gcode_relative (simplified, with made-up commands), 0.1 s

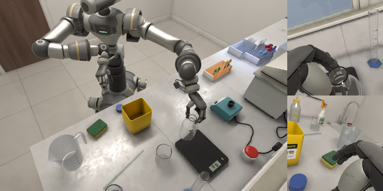R 463 100 145, 29 37 -88, 95 -17 24, 64, tips 12 1 104, 20 78 106, 6 78 105, -9 34 56, -18 33 50. L 681 544 221, 41 -16 -90, -54 -84 -10, 29, tips 13 -18 104, 20 -60 106, 7 -60 105, -8 -35 47, -18 -35 42. Camera 1164 399 857, -67 -9 -74, -16 99 2

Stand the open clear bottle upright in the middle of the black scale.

T1 G91 G1 X0.0 Y0.0 Z0.0 A0.0 B0.0 C0.0 S64.9
T2 G91 G1 X5.9 Y14.8 Z-11.8 A-0.3 B0.1 C1.0 S14.6
T2 M100 (middle) -0.9 0.9 -1.0
T2 M100 (ring) 0.5 -1.5 -0.5
